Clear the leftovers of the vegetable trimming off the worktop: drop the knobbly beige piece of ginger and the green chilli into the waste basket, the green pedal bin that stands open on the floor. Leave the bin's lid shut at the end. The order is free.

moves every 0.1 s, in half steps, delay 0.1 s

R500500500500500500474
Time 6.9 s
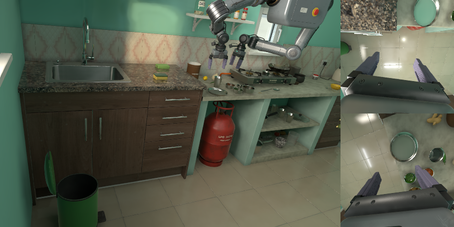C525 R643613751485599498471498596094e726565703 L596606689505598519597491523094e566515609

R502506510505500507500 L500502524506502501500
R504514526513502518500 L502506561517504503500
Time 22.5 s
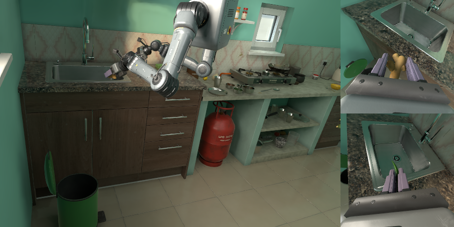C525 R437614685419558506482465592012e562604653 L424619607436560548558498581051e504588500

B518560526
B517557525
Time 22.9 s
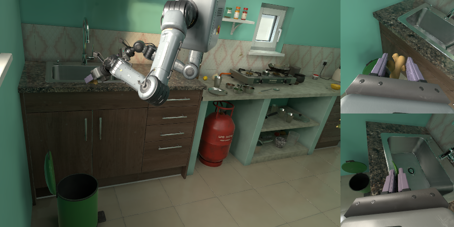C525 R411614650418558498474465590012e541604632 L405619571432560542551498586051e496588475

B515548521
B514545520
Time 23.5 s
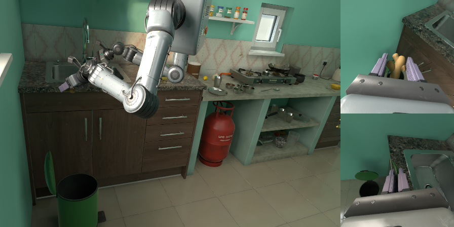C525 R391614617419558492466465588012e521604607 L391619538429560536544498590051e489588448

B508525511
B507521509
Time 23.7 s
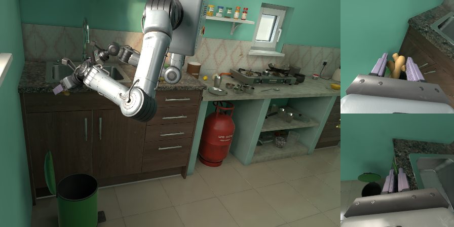C525 R387614609419558490465465587012e517604602 L388619529428560535542498591051e488588442

B506516507
B504512505
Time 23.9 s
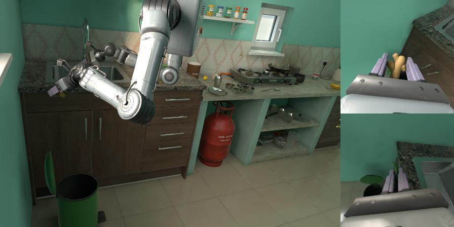C525 R384614603419558489464465586012e514604598 L386619524428560534541498591051e487588438

B502507503
hold
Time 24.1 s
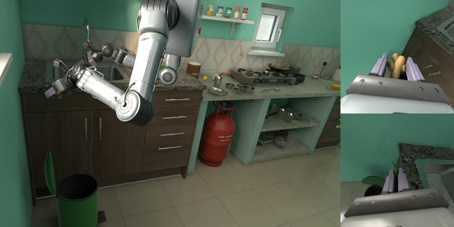C525 R382614600419558489463465586012e513604597 L385619521428560533540498592051e487588436

hold
hold
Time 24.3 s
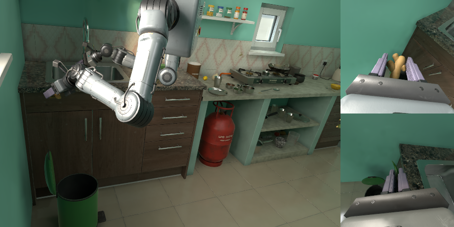C525 R382614600419558488463465586012e513604597 L385619520428560533540498592051e487588436

hold
hold
